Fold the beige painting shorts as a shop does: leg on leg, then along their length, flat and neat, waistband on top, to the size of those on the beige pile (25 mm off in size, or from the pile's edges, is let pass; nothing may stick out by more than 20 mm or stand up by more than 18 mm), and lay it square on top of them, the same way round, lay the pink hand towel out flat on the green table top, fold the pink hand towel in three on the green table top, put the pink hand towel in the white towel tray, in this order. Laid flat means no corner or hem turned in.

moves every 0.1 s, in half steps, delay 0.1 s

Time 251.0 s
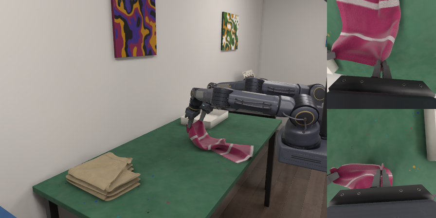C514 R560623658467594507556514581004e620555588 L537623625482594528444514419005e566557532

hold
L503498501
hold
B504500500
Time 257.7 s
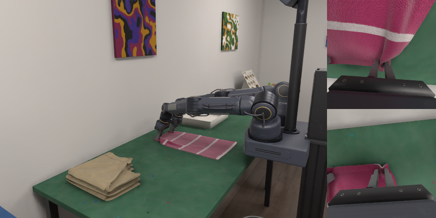C514 R511650685471593520557500582017e587578624 L487651650470593520443500418017e540576571

R506502504501500502506 L499500494500500500506
R506502504 L499500494
R506502504500500500506 L499500492500500500506
R507504506 L497500493
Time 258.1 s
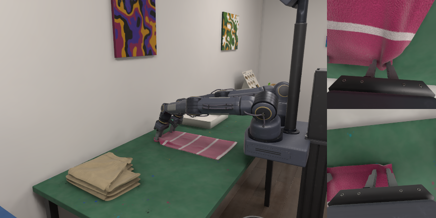C514 R512651686470593520557500582028e587578624 L487651649470593520443500418028e540576570

R507502506500500500505 L498500494500500500505
R507502506 L499500494
R509502505500500500506 L499500494500500500506
R509502505 L497502493
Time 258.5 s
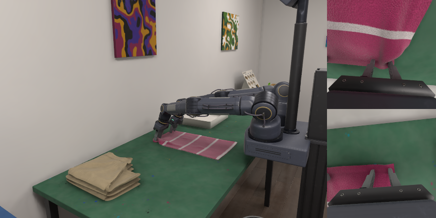C514 R512651687470593520557500582038e588578625 L486651648470593520443500418039e539576569

R507502506500500500506 L497500493500500500505
R507502506 L499500494
R507502506 L499502494
R509502505 L499500494
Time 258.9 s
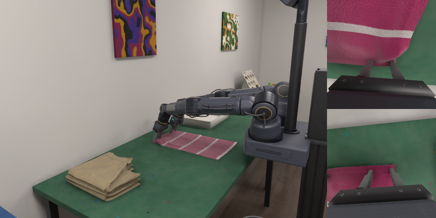C514 R513651688470593520556500583049e588578625 L485651647470593520443500418050e539576568

hold
L501502497
hold
hold
R505492502 L501492497
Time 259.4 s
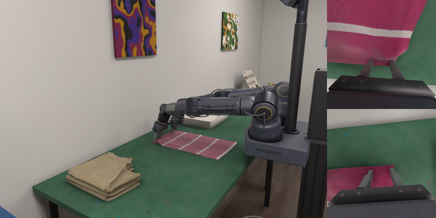C514 R513651688470593520556500583049e588578625 L485651646470593520443500418050e538576568

R505482502 L501482497
R503470501 L501470497
R501458497500500500513 L504462498502500499511
R502452495499500498500 L503460497501500497500
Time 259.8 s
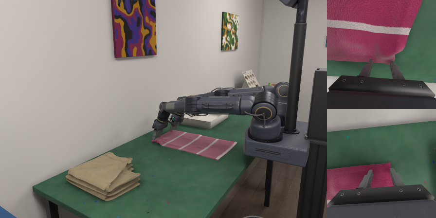C514 R514647689470593520557500582050e587576624 L484647646471593520443500418050e538574567

R502448490498500496525 L501462493502500495520
R503446486 L500462489502500495500
R502448480499500498537 L498468481502500495520
R501448471497500497500 L497472477504500494500
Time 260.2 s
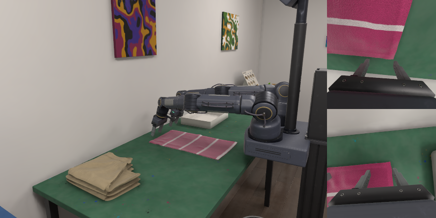C514 R514636686472594519557500582071e587570622 L484639644474594522443503418077e536570564

R502452469497500497517 L495476474504500494507
R501456467498500496500 L497484473502500495500
R501464467498500496505 L497488473501500497504
R502472475 L499492478501500497500
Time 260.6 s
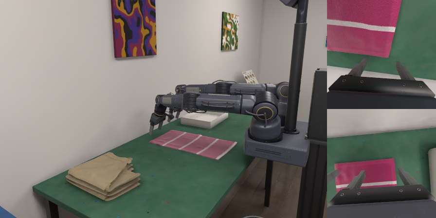C514 R513626680474595518557500582100e587564617 L483635639478595524444507418091e534567558

R501480482 L498494486501500497500
R502490490 L501498493
hold
hold
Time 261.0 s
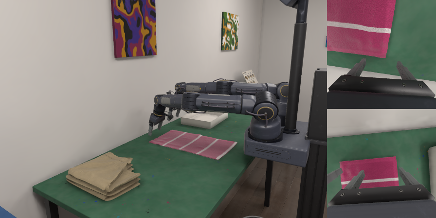C514 R513623676475595518557500582100e587562614 L482634636479595524444509418091e533566554

L502498499
R504498500500502500497 L504498498500500500497
R514496496499504498500 L511494491499496498500
R527494491497508499500 L523488483498490496500
R544492486495516498500 L538482473497484497496
R557492480494522496500 L550476463496480495494
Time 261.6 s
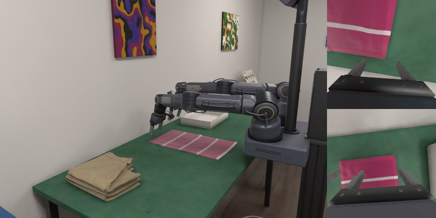C514 R516623676476596517559500581100e587561611 L484633634480595523447509416088e533565552

R569492477493526494500 L559472455492476492494
R574492475492528492500e507494451 L564472451492472491494
R576492474492530492500e507496456 L568474451492470491494
R575494472491530493494e509494459 L566476452493470490494
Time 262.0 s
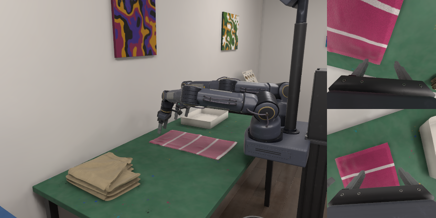C514 R529621671483597517573502568097e588558600 L496628625480597515463507407076e532556543

R573496473491530493500 L565480455493470490495
R573496473492530492494 L565482453492470491494
R570498470492530492500 L564488455492470491494
R567498469491530493494 L562490456492470491494
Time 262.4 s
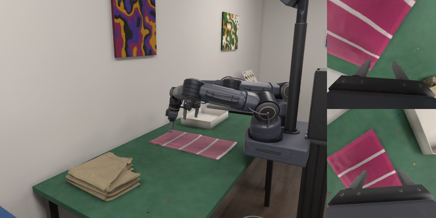C514 R545620665491599513587501550085e591556591 L510624615485599506485504401064e533548537

R565500468491530495500 L561494459494470492500e503486477
R561500470494530496494 L558498462499470494497
R560502468495532498500e515504463 L558500462500470496500
R558504468496530500494e514508466 L555502461500470496497
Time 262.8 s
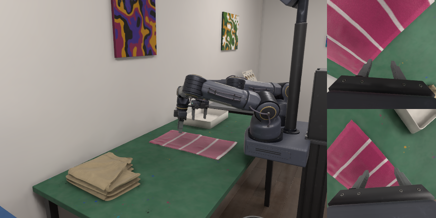C514 R558621658497600509596501529073e594554583 L523623606490599500508501400055e534543531

R557508471496530500500 L554504464502468495500
R555508472496530500494 L553506466502468495497
R555512470496532500500 L553508466500470496500
R555514470496532500494e515510470 L552508465500470496497
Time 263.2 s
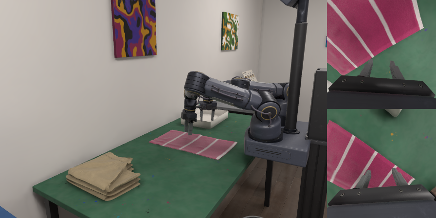C514 R570622652498600506600501506061e598554575 L534624598493600499531502405049e536539525

R553514471496530500500 L551510467502470495500
R555516470496530500494 L551512467502468495497
R555518470496530500500 L551512467501468497500
R555518472496530500494e514510477 L551514467501470497497e504496483
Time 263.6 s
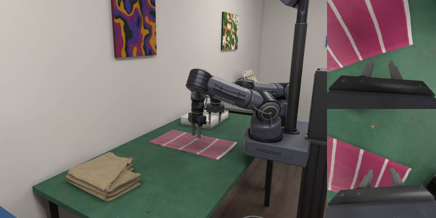C514 R582626645499600504598501482049e602555568 L545627591497600499553501415043e537536520

R558520468496532500500e516512476 L553516466502470495500e504502483
R553520471496528500496 L549514468502472495500e504500485
R533512481497516499500e510478493 L531508480499482498500
Re505450511
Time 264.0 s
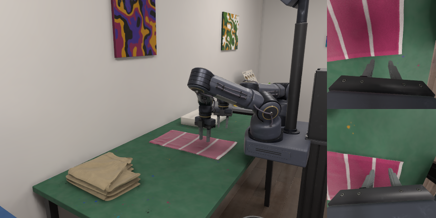C514 R593630639500600501592500460039e606557563 L556630584500600500570500429040e538535517

Re503436518 L503500501500500500500
R503500501500500500500e503438523
R507502497500502500500e506440524 L506500498500500500500
R526514484500510500500e511456511 L522512486500492500500
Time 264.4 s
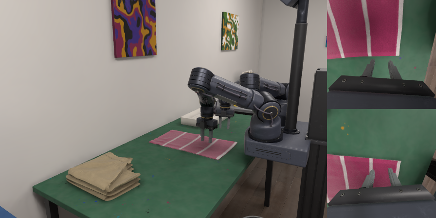C514 R595631638500600500591500458039e607545565 L557631583500600500572500431040e538535516

R545526472500514500500 L528518484500490500500
R535520481500510500500 L518508490
R515508494
R503500501500502500500
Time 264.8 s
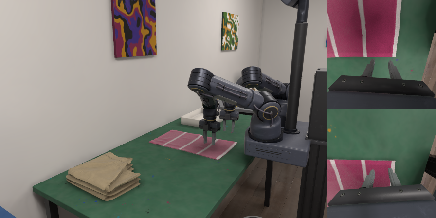C514 R601635634500600500587500451039e609540565 L561633580500600500575500434040e538536516

hold
hold
R506502498501500502497 L507502497500498500497
R510506493 L511508495500496500500
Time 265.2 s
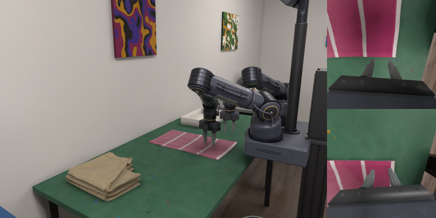C514 R601635634500600500587500450039e609540565 L560633580500600500575500434040e538536516

R516510491500504500500 L516512491500494500500
R518514490 L521516489501494502500
R519520488500506500500 L522522486501492502500
R519522488500506500500 L520526487500492500500
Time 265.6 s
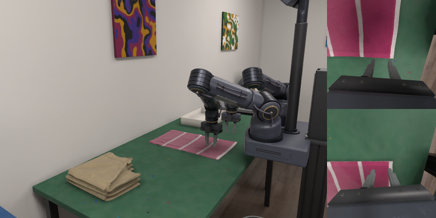C514 R603637632500600500586500449036e610540564 L563636578500600500578500437037e538537517

R518524490498506501500 L519528489500492500500
R514528492499506503500e494522496 L517532493500490500500
R509530496 L511532495
R507530497500502500500 L507532497500496500500e488534507
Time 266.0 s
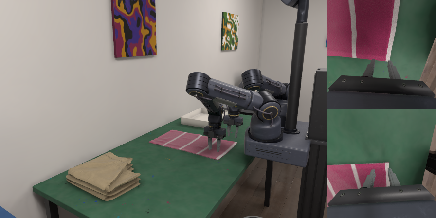C514 R607643630499600500583500445036e609544563 L567643576500600500582500442037e536541519

R506528498 L506530498e489534505
R504526498 L504526498
R503520501 L502520499
R503514501 L503514501
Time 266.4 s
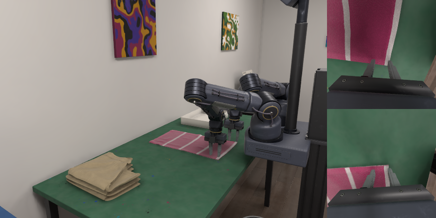C514 R607649629500600500583500444036e607548563 L568649575500600500583500444037e533548520

hold
R502502499
hold
hold
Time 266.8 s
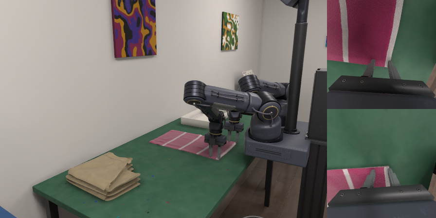C514 R607651629500600500583500444036e606550564 L568651575500600500583500444037e533549520

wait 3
L501500502
hold
L503498501
hold
hold
R503500501 L503500501
R503502501 L503502501
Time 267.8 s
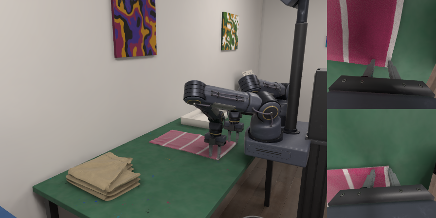C514 R607651629500600500583500444036e606550564 L568651576500600500583500444037e533549520

R503504501 L503504501
R503504501 L502504499
R502504499 L502502499
R502504499 L502502499
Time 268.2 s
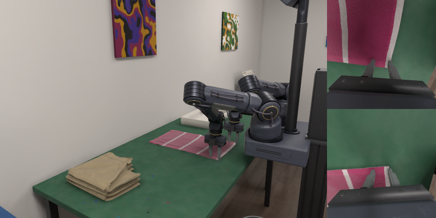C514 R607652629500600500583500444036e606550564 L568652576500600500583500444037e533550521

L503504501
R503504501
L502502499
hold
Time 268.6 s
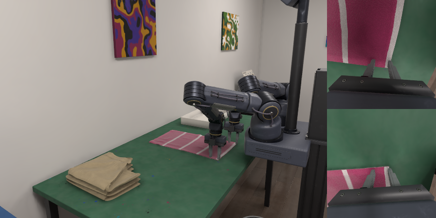C514 R607652629499600500583500444036e606551564 L568652576500600500583500444037e533550521

hold
R500504500500500500494 L500502500498500501494
R499504503 L499502503
R497502503 L497504503
R497502503500500500494 L497502503
R497504503 L499502503500500500494
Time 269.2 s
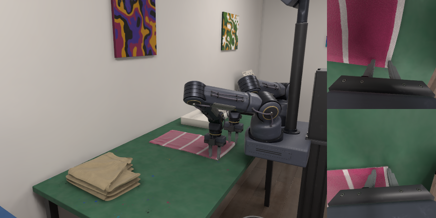C514 R607652629499600500583500444030e605550565 L567652576500600500583500444031e533550521

R497504503500500500495 L497504503
R497502503 L497502503500500500494
R497504503500500500495 L497502503
R497504503 L497504503500500500494
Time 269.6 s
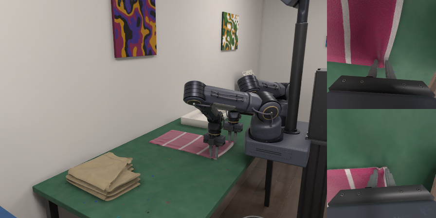C514 R606652630500600500583500444021e605550565 L567652577500600500583500444020e533550521

R498502505500500500496
R498502505 L496502502500500500495
R497504503500500500496 L496502502
R497504503 L497504503500498500497
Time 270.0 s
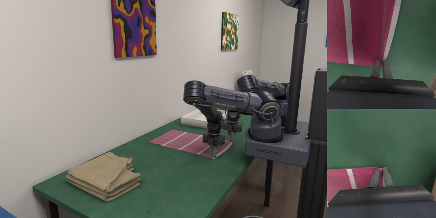C514 R605652631500600500583500444013e605550566 L566652577500600500582500443008e533550521

R499502503501500502497
R499504503 L499502503
hold
R501502502 L498504501501500502497
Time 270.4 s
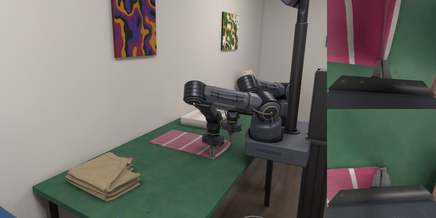C514 R604652631499600500583501444004e604550566 L565652578500600500583500444005e533550521

R501504502500500500497
L500502500
L500502500498500501504
R503502501500500500504
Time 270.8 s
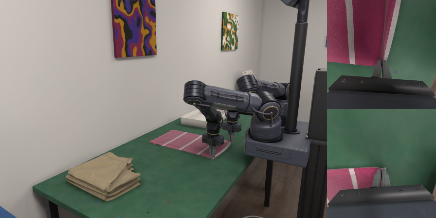C514 R604652631499600500583500444004e604550566 L565652578500600500583500444004e533550521

L500504500
R503504501
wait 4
R501498502 L500498500
R501492502 L500492500
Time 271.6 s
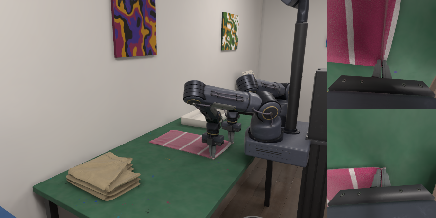C514 R604652631499600500583500444004e604550567 L565652578500600500583500444004e533550522

R501482502502500499500 L501482502
R502474504 L499474503
R498470505 L497468503
R494468507499500498500e505482502 L497466503
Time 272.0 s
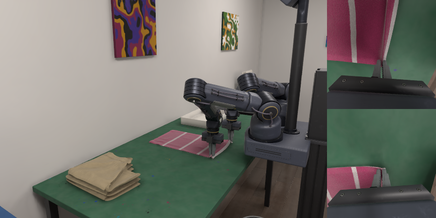C514 R604649631500600500583500444004e605547566 L564650578500600500583500444004e534546521

R493466509498500496500e503484503 L494466507499500498500
R491468510498500494500e501484508 L491468508498500496500
R486468513496500495500e497486512 L487468510497500497500
R485468515e496486515 L486470513497500497500
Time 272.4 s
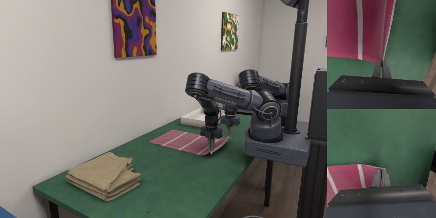C514 R602642633502600499583498444004e606543567 L563642579502600499583498444004e536541520

R483470516498500496500 L484472513496500495500
R483474516498502494500 L482476514
R481478517496500495500 L482478514498498496500
R479480518496500495500 L482478514496498495500
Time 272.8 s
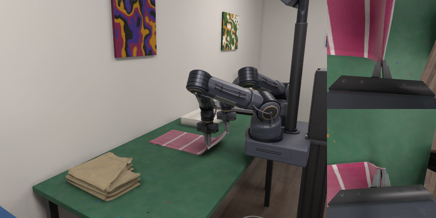C514 R598636636505600498583495444004e605540570 L559637582504600497582495444004e537538519

R479482518497500493500 L480482515495500493500
R479482518497500493500 L479484518495500493500e495512509
R478484520496500495500 L479484518496500495500e495512509
R476486521496500495500 L479484518496500495500
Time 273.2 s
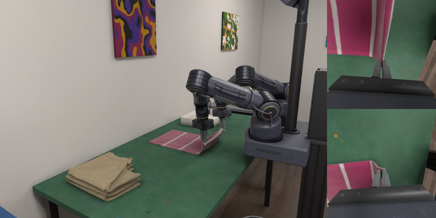C514 R592631640510599494582489444004e603539575 L554632585509599494582489444004e537538520

R478488520496500495500 L480488515496500495500
R479492518496500495500 L482492514496500495500
R484494513 L486494513
R491496508499500498500 L491496508497500499500
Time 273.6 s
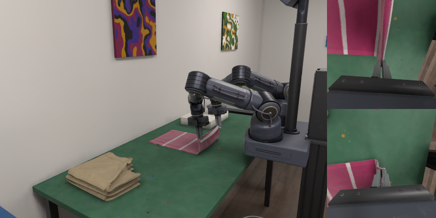C514 R587629644513599491581484444004e600539581 L549629589513599491582484445004e536540523

R497498503499500498500 L496496502
L500498500
R503500501
hold
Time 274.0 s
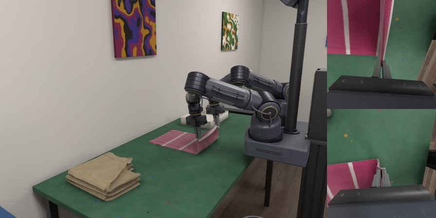C514 R585628645515598490581483444004e599539582 L547629590514599490582483445004e535540524

hold
B504500500
B515500500
B529500500
L497502503499500498500 B539500500
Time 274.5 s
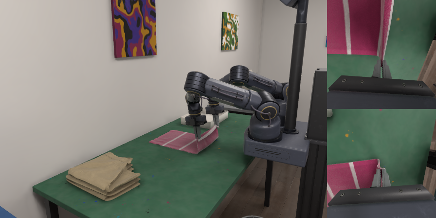C514 R584628646514599491581483444004e597539584 L546629591513599491582484445004e533540525

B537500500
B526500500
L509494496
hold
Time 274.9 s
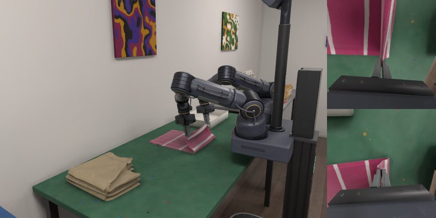C514 R570629655515598490581482444004e584539592 L532630600515598490581482445004e521540533

hold
hold
hold
hold
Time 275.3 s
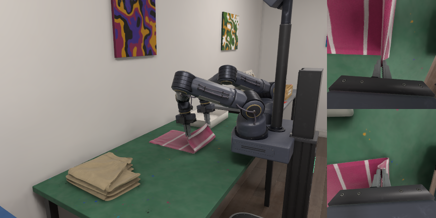C514 R571628654514599491581483444004e584539592 L533629599514599491582483445004e521540533

hold
hold
hold
hold
